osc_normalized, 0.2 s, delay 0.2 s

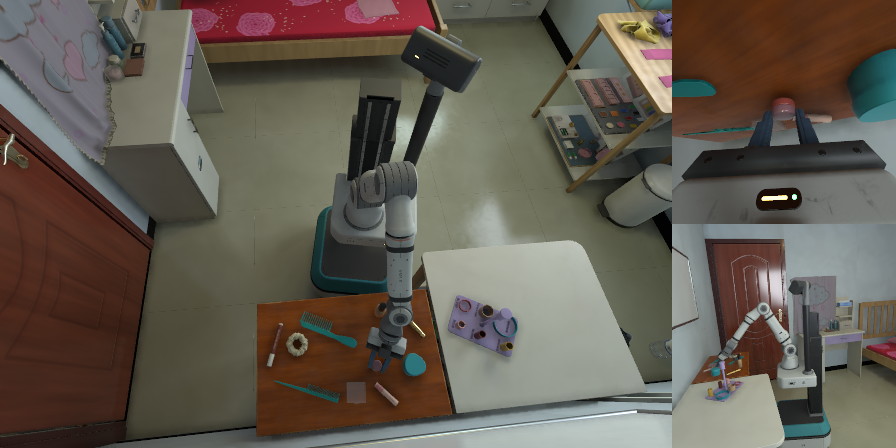R 642 69 33, 62 -16 -77, 24 97 -1, 32. Base. Camera 739 -78 1194, -44 -2 -90, -9 100 2

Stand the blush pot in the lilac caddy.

[-0.191, 0.213, 0.147, 0.000, -0.002, 0.125, 0.50, 0.000, 0.000, 0.000]
